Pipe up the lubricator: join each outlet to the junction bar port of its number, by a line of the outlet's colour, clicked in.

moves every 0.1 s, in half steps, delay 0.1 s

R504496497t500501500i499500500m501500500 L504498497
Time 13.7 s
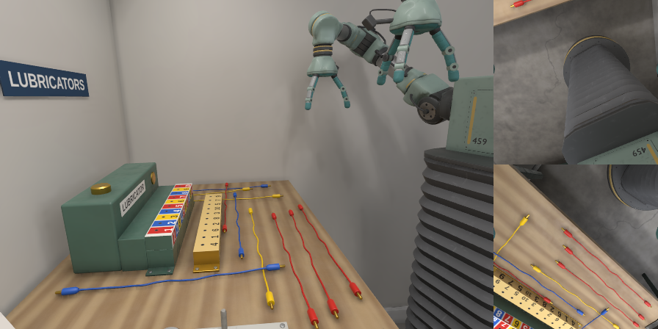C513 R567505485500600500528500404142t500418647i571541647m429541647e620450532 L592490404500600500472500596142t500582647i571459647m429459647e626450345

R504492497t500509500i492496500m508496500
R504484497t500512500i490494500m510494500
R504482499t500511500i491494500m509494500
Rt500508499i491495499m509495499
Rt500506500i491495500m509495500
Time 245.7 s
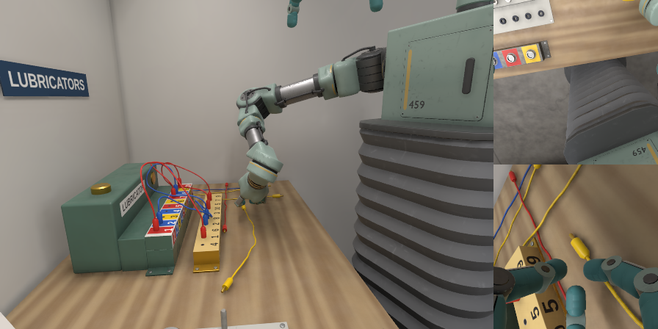C513 R503580470482564575515577438009t500486644i510506642m490506643e514505485 L534464369500600500461500592142t500582647i571459647m429459647e574424314

R485536553498516500500t500494503i507504504m493504504e530534540
R489540538500510502500t500494503m493504504
R497536521
R501526508
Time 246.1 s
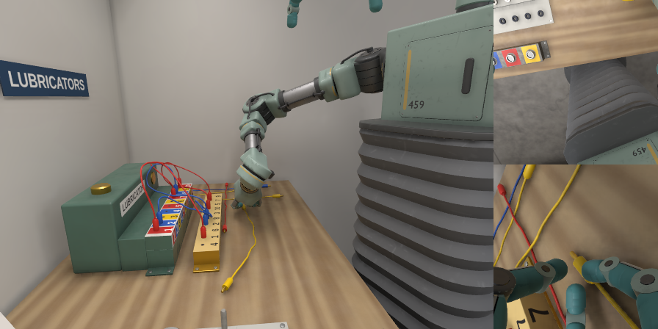C513 R501586478488564576510577437018t500482646i514508645m485509646e518509491 L534464369500600500461500592142t500582647i571459647m429459647e573424314

R502514502
hold
hold
Ri500502501
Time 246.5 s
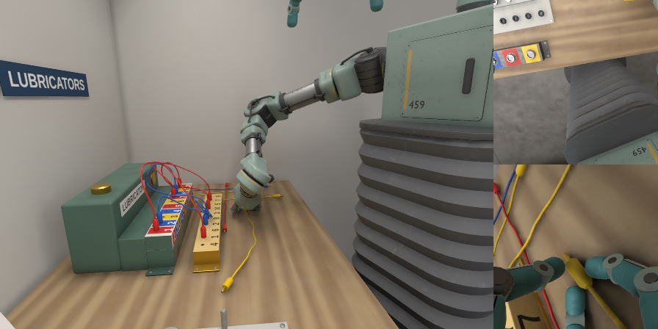C513 R501589478487564576510577437022t500481646i517508646m484508646e519511491 L534464369500600500461500592142t500582647i571459647m429459647e574424314

Rm499502501
Rt500502500i490496500m509496500
Ri481490488m516491492
Ri483491489m515492493
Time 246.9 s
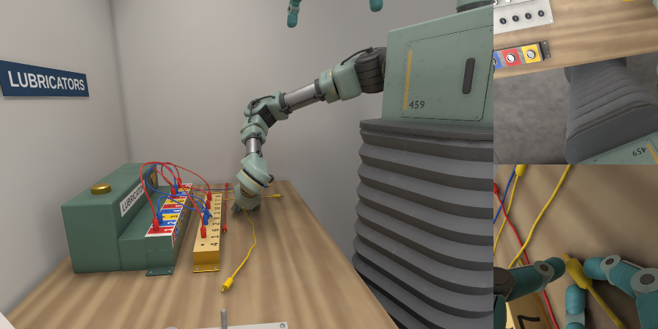C513 R501589479487564576510577437016t500481646i513507646m487507647e519511491 L534464369500600500461500592142t500582647i571459647m429459647e573424314

Ri486495490m513496493
Ri489501494m513500494
Rt500501500i490502496
Rm513499494
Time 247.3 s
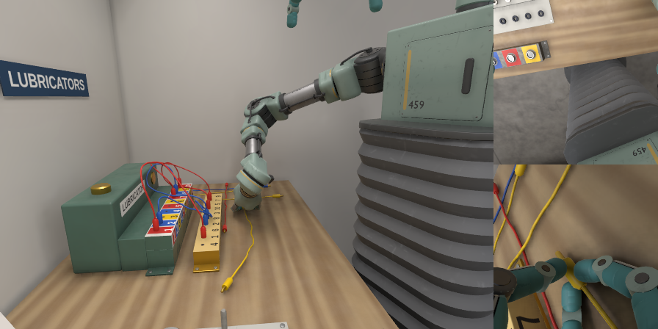C513 R501589479487564576510577437012t500482646i511501642m487503646e519511491 L534464369500600500461500592142t500582647i571459647m429459647e574424314

Rm513498494
hold
hold
Ri481493487m519493488
hold
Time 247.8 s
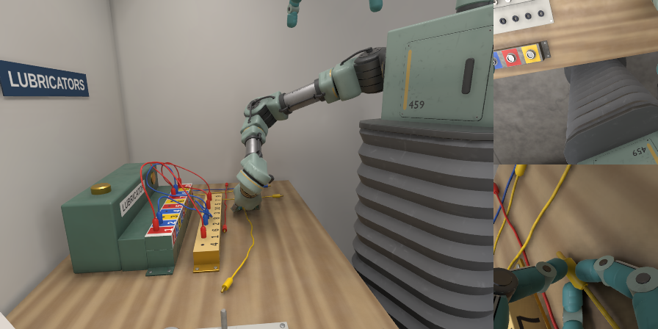C513 R501589479487564576510577437012t500483646i511502643m487504645e519511491 L534464369500600500461500592142t500582647i571459647m429459647e574424314

Ri481494488
Ri482497490
Rm519496490
Ri483498490
Rt500502499
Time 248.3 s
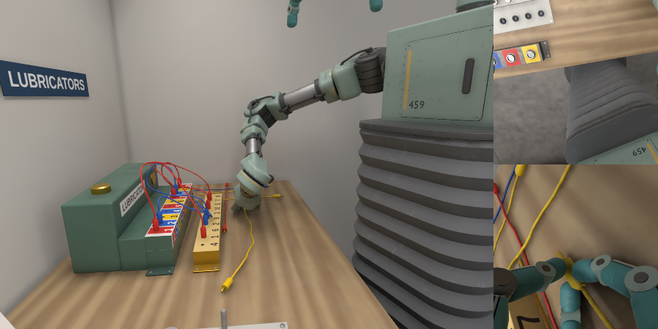C513 R501589479487564576510577437011t500482647i510499641m487502644e519511491 L534464369500600500461500592142t500582647i571459647m429459647e574424314

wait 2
R502490498
R502480498
R502464500
R504452499
R504444499
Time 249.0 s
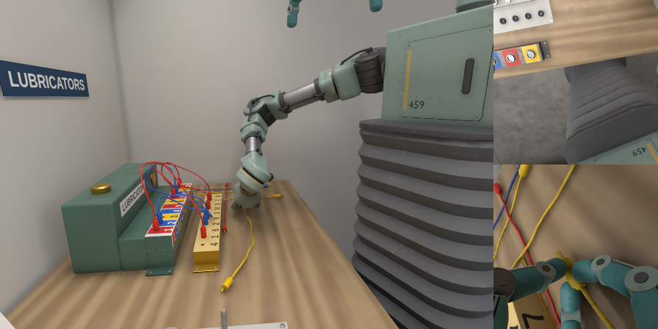C513 R501587479487564576510577437011t500482646i510499641m487502644e519510491 L534464369500600500461500592142t500582647i571459647m429459647e574424314

R504444499
R502460500
hold
R502492500
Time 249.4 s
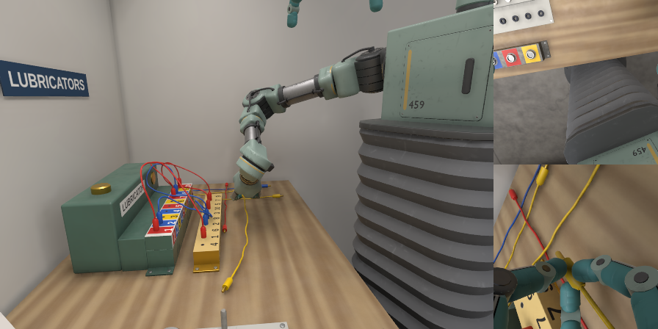C513 R501578479487564575510577436011t500482646i510499641m487502644e518503493 L534464369500600500461500592142t500582647i571459647m429459647e574424314

hold
hold
R504492497
R504476487
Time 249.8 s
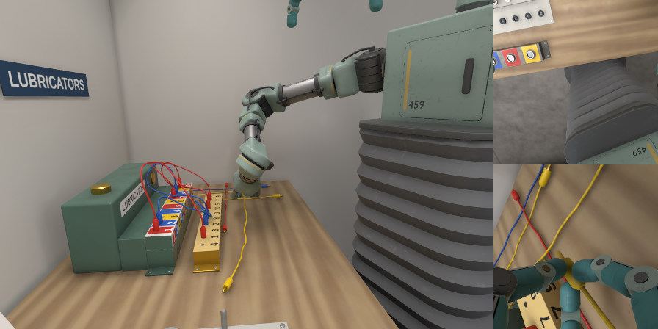C513 R501578479487564576510577437011t500482646i510499641m487502644e518503493 L534464369500600500461500592142t500582647i571459647m429459647e574424314

R503458475498502498500
R502452469485510496500
R502454469471520496500
R503462475457530496500
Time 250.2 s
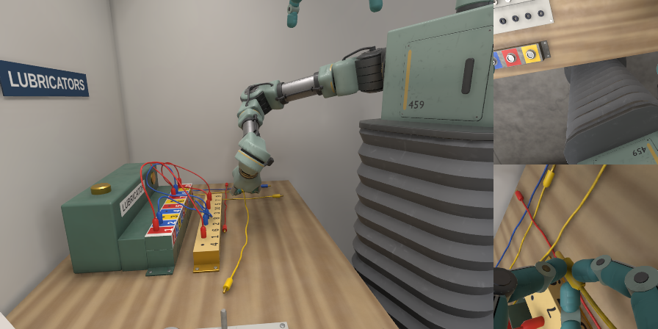C513 R501573476489566575510575435011t500482646i510499641m487502644e516499492 L534464369500600500461500592142t500582647i571459647m429459647e574424314

R501466478451536497500
R501470478447540500500
R501472476450542503500
R502476471452544507500
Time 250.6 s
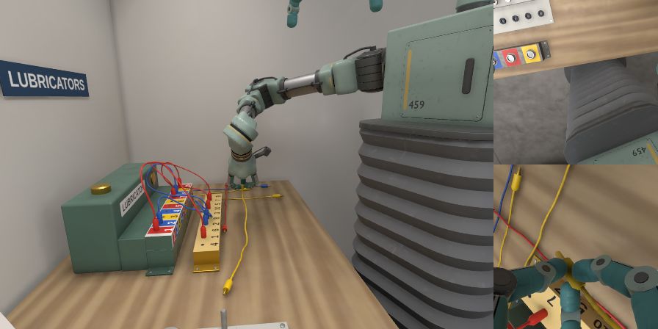C513 R501568471504585552493552415011t500482646i510499641m487502644e523494503 L534464369500600500461500592142t500582647i571459647m429459647e574424314

R502478469455546509500
R503482467457548512500
R503486467462552514500
R501488465468554515500
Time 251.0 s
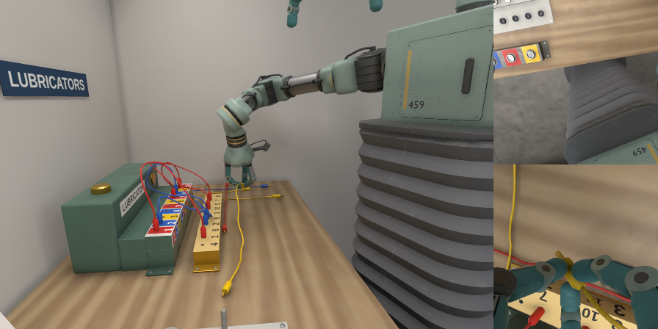C513 R501565466509595529470531410011t500482646i510499641m487502644e527493509 L534464369500600500461500592142t500582647i571459647m429459647e574424314

R497490464474556516500
R491492465480560515500
R487494466484562514500
R479494469488562514500
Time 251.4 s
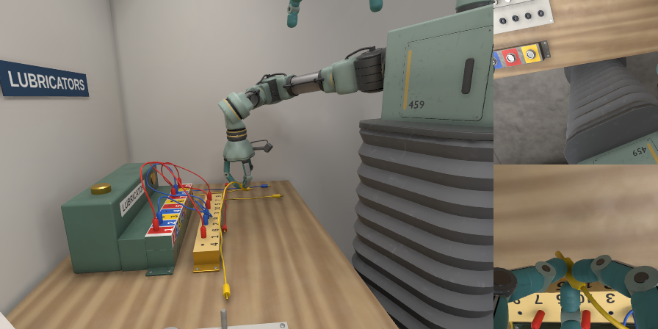C513 R500564459506599511440512421011t500482646i510499641m487502644e531492513 L534464369500600500461500592142t500582647i571459647m429459647e574424314

R474494471488562516500
R468494476490562518500
R467496483491562522500
R468496486492560525500
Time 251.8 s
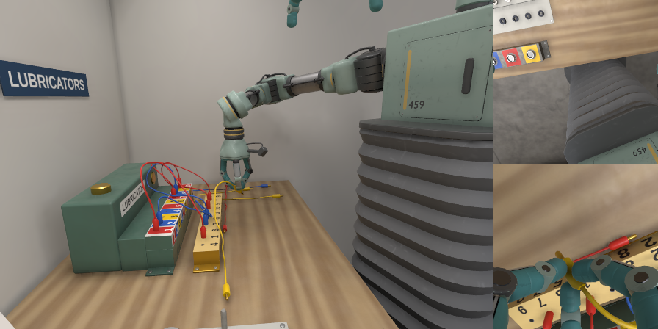C513 R495564454499600503415501447011t500482646i510499641m487502644e531492512 L534464369500600500461500592142t500582647i571459647m429459647e574424314

R468496486490556530500
R466496489493554535500
R466498491494552539500
R468500490496548545500
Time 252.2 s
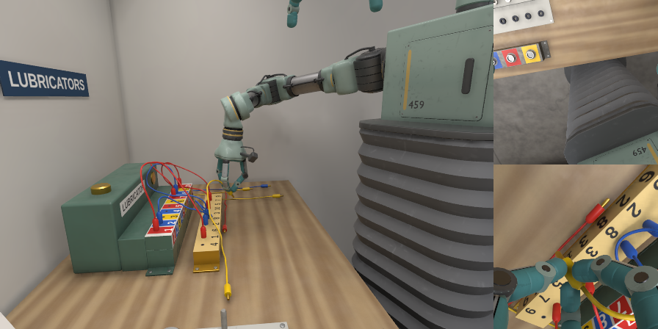C513 R488564452484599501403484479011t500482646i510499641m487502644e531492512 L534464369500600500461500592142t500582647i571459647m429459647e574424314

R470502490499544547500
R472502490503540548500
R472502490505536548500
R475504492506532544500
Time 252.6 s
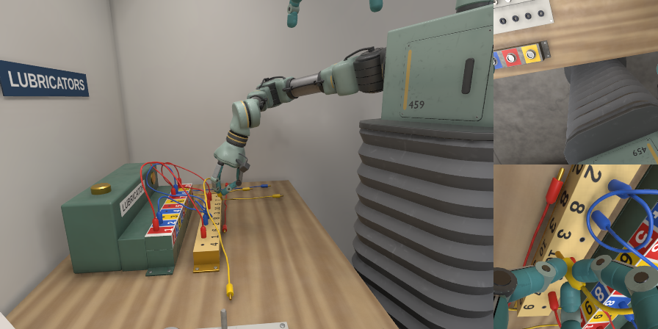C513 R482564451460591508409459505011t500482646i510499641m487502644e529495511 L534464369500600500461500592142t500582647i571459647m429459647e574424314

R477504491506526540500
R479508493507520531500
R481512493506514525500
R487518496504510516500
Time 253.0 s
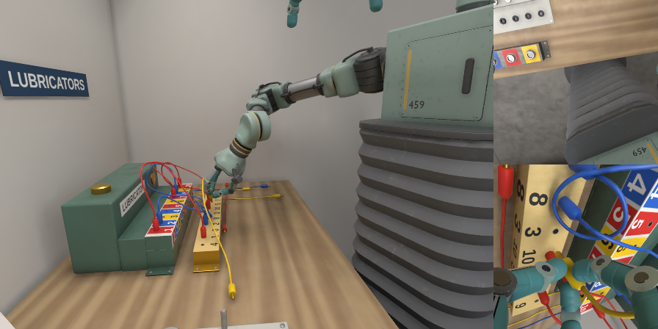C513 R476565451442579520423439517011t500482646i510499641m487502644e525501505 L534464369500600500461500592142t500582647i571459647m429459647e574424314

R493520497
R498514498502502502500
hold
hold
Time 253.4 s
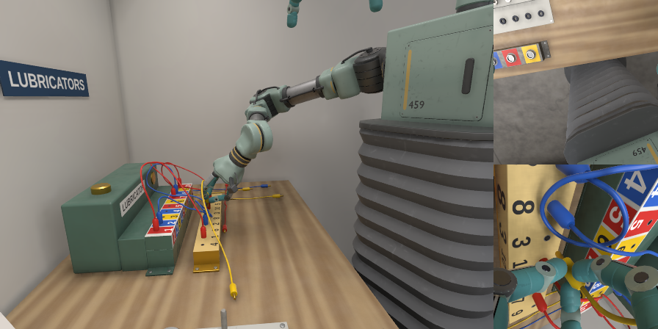C513 R474568450438574525428433519011t500482646i510499641m487502644e524504502 L534464369500600500461500592142t500582647i571459647m429459647e574424314

hold
R506502497
R507508495
R509514495
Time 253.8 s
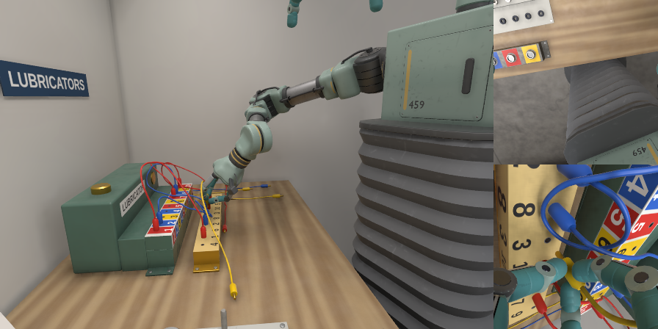C513 R474569450438574525428433518011t500482646i510499641m487502644e524505501 L534464369500600500461500592142t500582647i571459647m429459647e574424314

R507516495498500500500
R504516499
R500514502
R499510504
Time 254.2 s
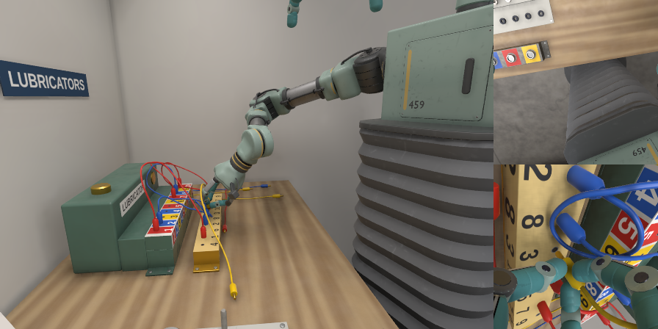C513 R474572450438574524428433519011t500482646i510499641m487502644e524506501 L534464369500600500461500592142t500582647i571459647m429459647e574424314

R501508504
R500506502
R502504502
hold
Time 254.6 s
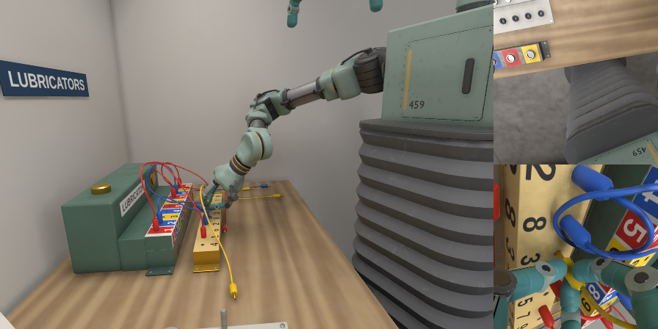C513 R474574450438574524428434519011t500483646i510499641m487502644e524507501 L534464369500600500461500592142t500582647i571459647m429459647e574424314

hold
hold
R504502497
R504506497
R504508499
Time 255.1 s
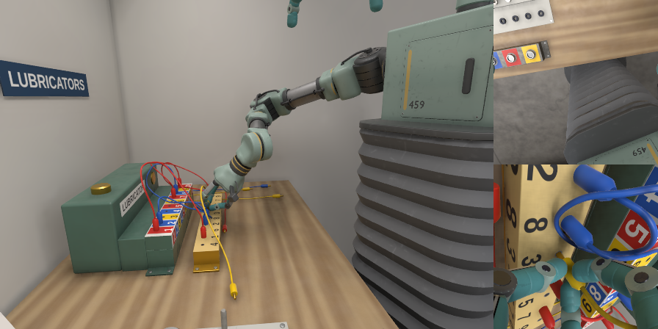C513 R474574450438574524428434519011t500483646i510500641m487502644e524507501 L534464369500600500461500592142t500582647i571459647m429459647e574424314

R504510499
R504512499
R504512499
hold
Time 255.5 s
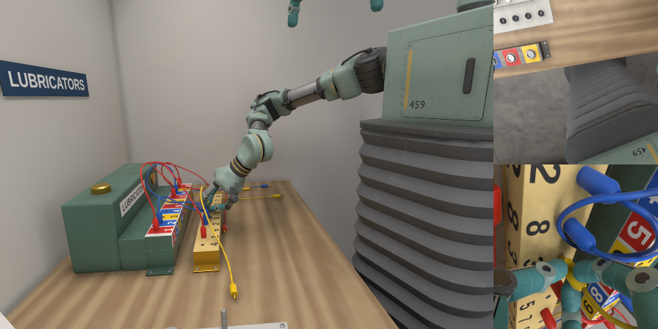C513 R474575450437574524428433519011t500483646i510501641m487502645e524508501 L534464369500600500461500592142t500582647i571459647m429459647e573424314

R504506499t500499501
hold
hold
R502500500499500494500t500497500i509510506m494508502
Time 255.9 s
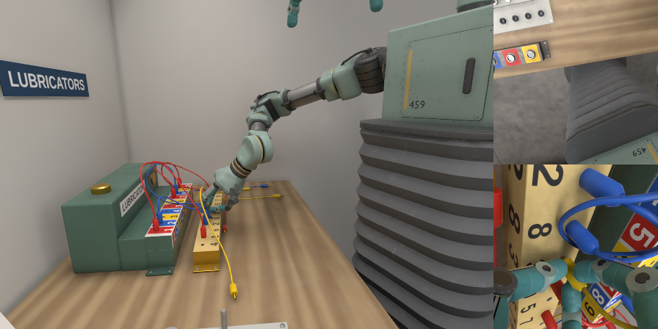C513 R474576450437574524428433519011t500483647i510501641m487502645e524508501 L534464369500600500461500592142t500582647i571459647m429459647e573424314

R500496500498500486500t500496500i511511507m493509503
R498492502492500475500i511512506m493510502
R496488501489502465500t500499500i508510504m497504501
R496486501484502456500t500501500m501500500
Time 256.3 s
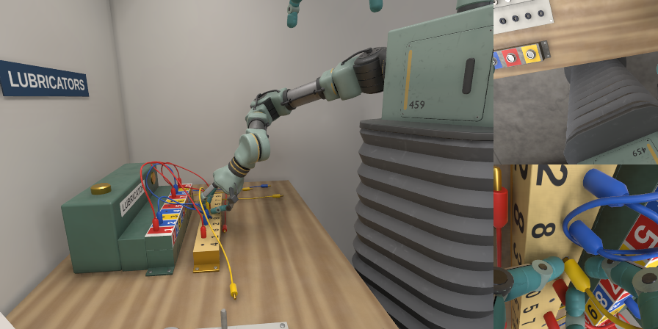C513 R474576451444580522422440520028t500479647i519511648m481512647e524505502 L534464369500600500461500592142t500582647i571459647m429459647e573424314

R496486501482502448500m502498500
R494484501480502444500i501501500
R492482503478502443500i500499499
R490480503478502443500i499497499m501498499
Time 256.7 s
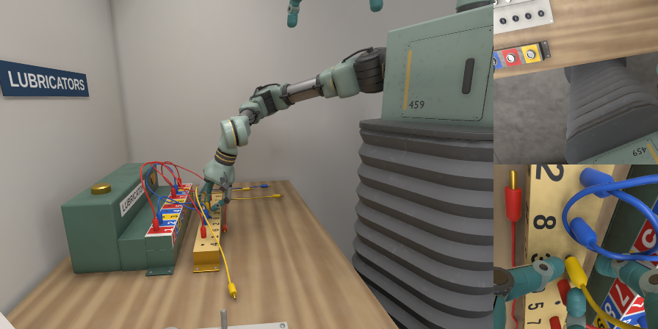C513 R474575451471595513409468527029t500480647i522516649m482511647e523500503 L534464369500600500461500592142t500582647i571459647m429459647e574424314

R492478503478502445500i498497499
R496482501484502460500i498497499
Ri497497499m500502500
Ri498498499
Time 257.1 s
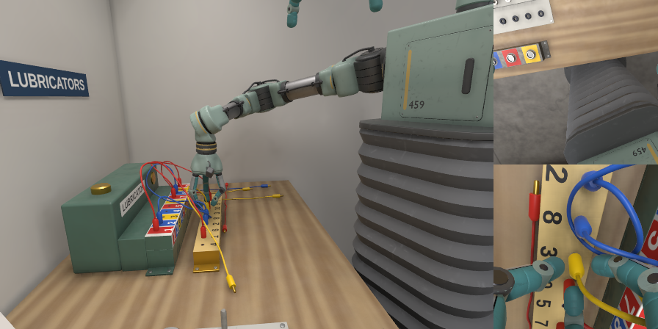C513 R473572451497600501405497530025t500480647i520512648m483508646e522498501 L534464369500600500461500592142t500582647i571459647m429459647e574424314

Ri498498499m500503501
Ri498499499
Rt500505500i495497500m503500501
R500498500m504498500
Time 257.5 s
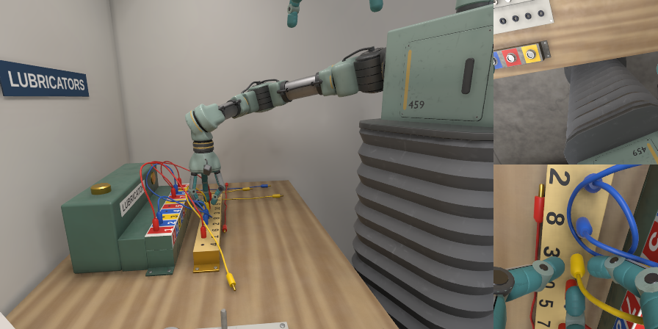C513 R473572451500600500405500530023t500480647i517510646m484509647e521498500 L534464369500600500461500592142t500582647i571459647m429459647e574424314

Rt500505500i496498500m505498500
Rt500505500i495497500m505497500
Rt500505500i495497500m505497500
R502498500t500505500i495497500m505497500
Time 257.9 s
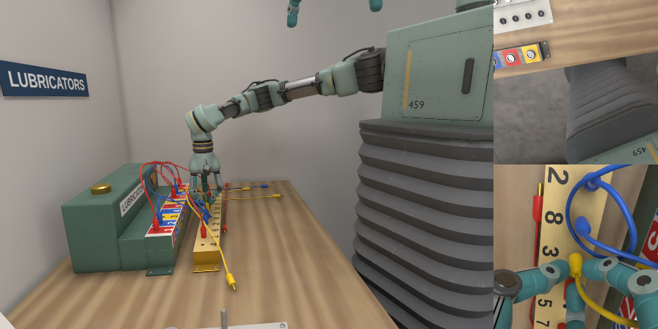C513 R473572451500600500405500530010t500487647i512506647m489507647e521498500 L534464369500600500461500592142t500582647i571459647m429459647e574424314

Rt500505500i495497500m505497500
Rt500500499i499500499m505497499
R504498499t500508496i490495495m509495495
R504500499i490494494
